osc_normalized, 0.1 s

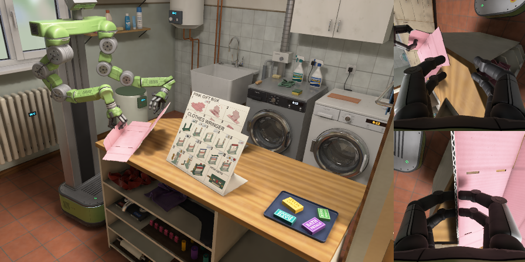R 412 -86 883, 28 11 -95, 87 38 30, 0, tips 19 -10 128, 18 4 129, -18 4 129, -18 -11 128. L 420 259 900, 1 -73 -68, 0 68 -73, 53, tips 18 34 146, 18 -34 147, -18 -35 146, -18 34 147. Base. Camera 1712 -1410 1739, -44 79 -43, 86 50 4

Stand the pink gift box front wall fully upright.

[0.033, 0.110, 0.002, 0.004, -0.016, -0.173, 1.00, 0.000, 0.000, 0.000, 0.000, 0.000, 0.000, 0.000, 0.000, 0.000, 0.000, 0.000, 0.000, 0.000, 0.000, 0.000, 0.000, 0.000, 0.000, 0.17, 0.000, 0.000, 0.000, 0.000, 0.000, 0.000, 0.000, 0.000, 0.000, 0.000, 0.000, 0.000, 0.000, 0.000, 0.000]
